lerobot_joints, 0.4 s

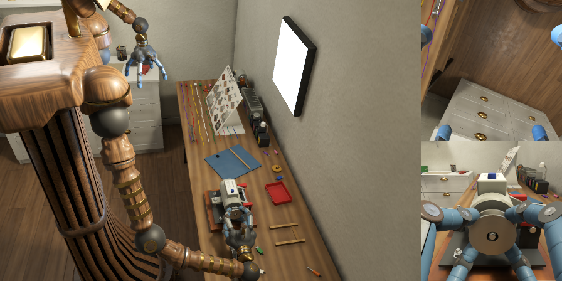R joints 87 27 -80 61 116 -97 23, 531 -313 928, 20 98 0, 70 -14 -70, 53, tips 0 -36 178, 38 0 178, 0 37 178, -35 0 178. L joints 107 124 -111 139 100 -52 83, 329 529 1216, 0 0 -100, -49 -87 0, 195, tips 0 110 179, 110 0 179, 0 -110 179, -110 0 179. Torso joints 534. Base. Camera 72 -1170 2166, 28 71 -64, 94 -34 2
{"right_j1.pos": 87.4, "right_j2.pos": 26.8, "right_j3.pos": -80.3, "right_j4.pos": 60.7, "right_j5.pos": 115.5, "right_j6.pos": -97.4, "right_j7.pos": 22.7, "right_grip.pos": 27, "right_thumb_x.pos": 0.0, "right_thumb_y.pos": -36.3, "right_thumb_z.pos": 178.1, "right_index_x.pos": 37.5, "right_index_y.pos": 0.0, "right_index_z.pos": 178.4, "right_middle_x.pos": -0.1, "right_middle_y.pos": 36.8, "right_middle_z.pos": 178.0, "right_ring_x.pos": -35.4, "right_ring_y.pos": -0.3, "right_ring_z.pos": 177.9, "left_j1.pos": 106.9, "left_j2.pos": 124.0, "left_j3.pos": -111.4, "left_j4.pos": 139.1, "left_j5.pos": 100.3, "left_j6.pos": -51.5, "left_j7.pos": 83.0, "left_grip.pos": 100, "left_thumb_x.pos": 0.0, "left_thumb_y.pos": 109.7, "left_thumb_z.pos": 178.8, "left_index_x.pos": 109.8, "left_index_y.pos": 0.0, "left_index_z.pos": 178.8, "left_middle_x.pos": 0.0, "left_middle_y.pos": -109.8, "left_middle_z.pos": 178.8, "left_ring_x.pos": -109.8, "left_ring_y.pos": 0.0, "left_ring_z.pos": 178.8, "t1.pos": 534.4, "forward.pos": 0.0, "left.pos": 0.0, "turn_left.pos": 0.0}

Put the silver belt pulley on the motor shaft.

{"right_j1.pos": 87.7, "right_j2.pos": 26.3, "right_j3.pos": -80.5, "right_j4.pos": 61.4, "right_j5.pos": 115.2, "right_j6.pos": -97.0, "right_j7.pos": 23.1, "right_grip.pos": 20, "right_thumb_x.pos": 0.0, "right_thumb_y.pos": -25.8, "right_thumb_z.pos": 173.6, "right_index_x.pos": 21.2, "right_index_y.pos": 0.1, "right_index_z.pos": 171.3, "right_middle_x.pos": 0.9, "right_middle_y.pos": 20.0, "right_middle_z.pos": 171.1, "right_ring_x.pos": -19.4, "right_ring_y.pos": -1.7, "right_ring_z.pos": 171.0, "left_j1.pos": 106.9, "left_j2.pos": 124.0, "left_j3.pos": -111.4, "left_j4.pos": 139.1, "left_j5.pos": 100.3, "left_j6.pos": -51.5, "left_j7.pos": 83.0, "left_grip.pos": 100, "left_thumb_x.pos": 0.0, "left_thumb_y.pos": 109.7, "left_thumb_z.pos": 178.8, "left_index_x.pos": 109.8, "left_index_y.pos": 0.0, "left_index_z.pos": 178.8, "left_middle_x.pos": 0.0, "left_middle_y.pos": -109.8, "left_middle_z.pos": 178.8, "left_ring_x.pos": -109.8, "left_ring_y.pos": 0.0, "left_ring_z.pos": 178.8, "t1.pos": 534.5, "forward.pos": 0.0, "left.pos": 0.0, "turn_left.pos": 0.0}
